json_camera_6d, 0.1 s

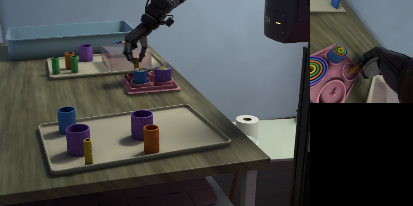R -61 -143 1534, 0 93 36, -93 13 -35, 10, tips 13 27 104, 20 49 105, 5 50 105, -9 36 47, -19 35 43. Base. Camera 475, -2 -94 -34
{"arm": {"position": [-0.061, -0.143, 1.534], "rotation": [0.375, 0.338, -0.863, -0.927, 0.132, -0.351], "gripper": 0.010, "thumb": [0.013, 0.027, 0.104], "index": [0.020, 0.049, 0.105], "middle": [0.005, 0.050, 0.105], "ring": [-0.009, 0.036, 0.047], "little": [-0.019, 0.035, 0.043]}, "base": [0.000, 0.000, 0.000]}

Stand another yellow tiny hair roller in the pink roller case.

{"arm": {"position": [-0.061, -0.137, 1.537], "rotation": [0.375, 0.338, -0.863, -0.927, 0.132, -0.351], "gripper": 0.000, "thumb": [0.013, 0.035, 0.102], "index": [0.020, 0.047, 0.104], "middle": [0.005, 0.046, 0.104], "ring": [-0.009, 0.035, 0.047], "little": [-0.019, 0.035, 0.043]}, "base": [0.000, 0.000, 0.000]}
